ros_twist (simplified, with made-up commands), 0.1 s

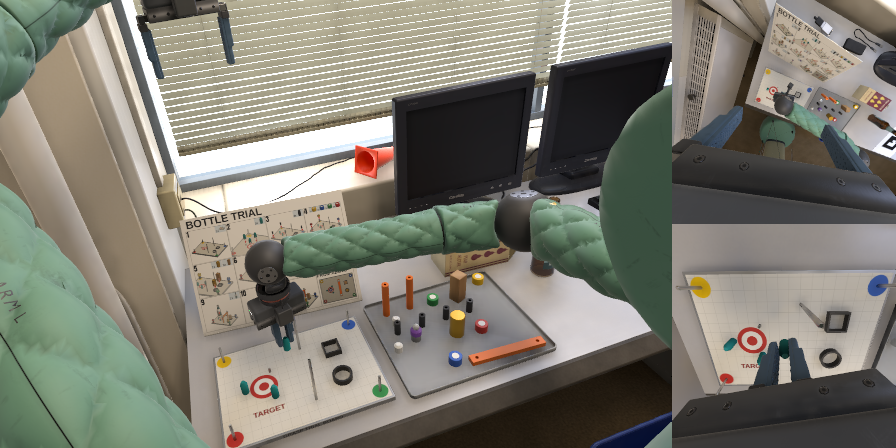R 790 83 842, 0 0 -100, 5 -100 0, 15. L 898 107 1414, 0 0 -100, 0 -100 0, 110. Base. Camera 67 251 1585, 77 -34 -54, -46 -88 -10

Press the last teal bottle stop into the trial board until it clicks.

right_twist: {linear: {x: 0.043, y: 0.130, z: -0.098}, angular: {x: 0.00, y: 0.00, z: 0.08}}
right_gripper: {position: 0.007}
left_twist: {linear: {x: 0.000, y: 0.000, z: 0.000}, angular: {x: 0.00, y: 0.00, z: 0.00}}
left_gripper: {position: 0.110}
cmd_vel: {linear: {x: 0.000, y: 0.000}, angular: {z: 0.00}}
